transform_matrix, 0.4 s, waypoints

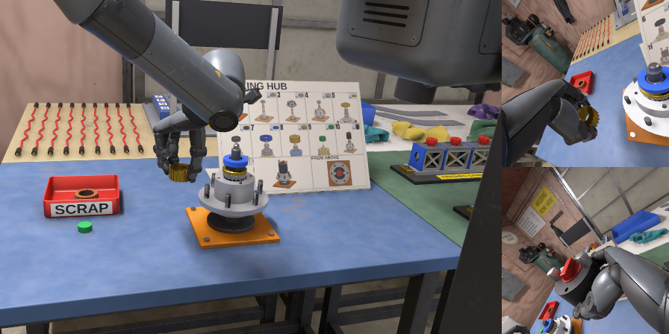R 349 -352 345, 41 88 -26, 91 -42 0, 77, tips 10 1 123, 28 93 125, 6 95 125, -17 95 121. L 452 159 168, 0 0 -100, -96 -27 0, 37, tips 17 -19 123, 26 -73 125, 6 -73 124, -14 -42 56. Base. Camera -294 539 505, 76 -55 -36, -56 -83 8
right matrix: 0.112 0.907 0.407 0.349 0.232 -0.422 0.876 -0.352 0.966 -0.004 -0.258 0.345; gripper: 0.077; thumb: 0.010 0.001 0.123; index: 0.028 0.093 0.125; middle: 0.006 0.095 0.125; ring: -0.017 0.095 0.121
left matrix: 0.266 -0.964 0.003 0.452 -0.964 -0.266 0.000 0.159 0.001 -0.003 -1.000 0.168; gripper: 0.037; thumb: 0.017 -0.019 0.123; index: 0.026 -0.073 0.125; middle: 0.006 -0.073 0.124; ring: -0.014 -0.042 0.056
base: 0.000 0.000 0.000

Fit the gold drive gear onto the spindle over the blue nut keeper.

right matrix: 0.111 0.907 0.407 0.348 0.233 -0.422 0.876 -0.352 0.966 -0.003 -0.258 0.347; gripper: 0.062; thumb: 0.018 0.043 0.118; index: 0.027 0.068 0.124; middle: 0.005 0.082 0.124; ring: -0.016 0.088 0.122
left matrix: 0.266 -0.964 0.005 0.469 -0.964 -0.266 0.000 0.056 0.001 -0.004 -1.000 0.217; gripper: 0.022; thumb: 0.019 -0.037 0.120; index: 0.025 -0.063 0.123; middle: 0.006 -0.063 0.121; ring: -0.013 -0.042 0.056
